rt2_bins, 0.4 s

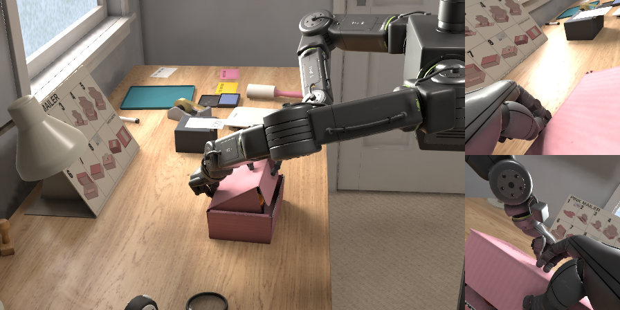R 454 -24 880, 23 36 -91, 96 8 27, 41, tips 13 12 105, 20 65 105, 5 66 105, -8 34 56, -18 33 50. L 574 -12 810, -17 -29 -94, -86 51 0, 0, tips 13 -47 100, 20 -38 104, 4 -32 100, -8 -36 47, -18 -35 43. Base. Camera 306 1399 1590, 14 -89 -43, -99 -14 -2

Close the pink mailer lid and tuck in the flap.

0 121 128 112 129 119 128 171 128 128 128 128 126 128 129 128 128 128 128 128 128 128 128 128 128 128 128 128 128 255 128 128 128 128 128 128 128 128 128 128 128 128 128 128 128 128 128 128
